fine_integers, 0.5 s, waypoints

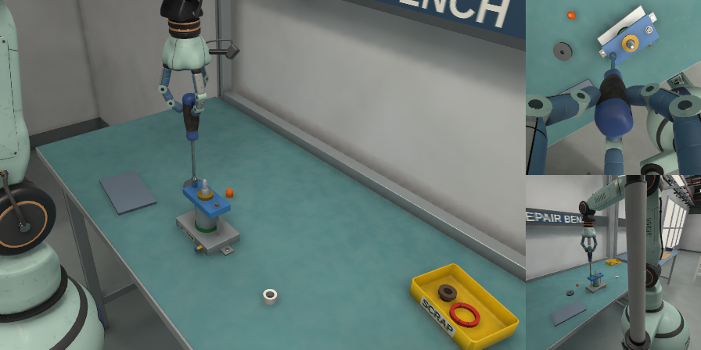R 364 41 1174, 1 0 -100, -93 -37 0, 27, tips 0 -22 145, 18 10 145, -18 11 145. Base. Camera -123 -710 1591, 57 61 -55, 74 -67 3
36414,4124,117369,-26023,17591,-118,2686,0,-2209,14517,1850,986,14537,-1804,1119,14498,0,0,0

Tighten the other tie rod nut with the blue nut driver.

36407,4099,117437,-26012,17635,-114,3637,0,-2671,14535,2327,1252,14557,-2283,1375,14522,0,0,0
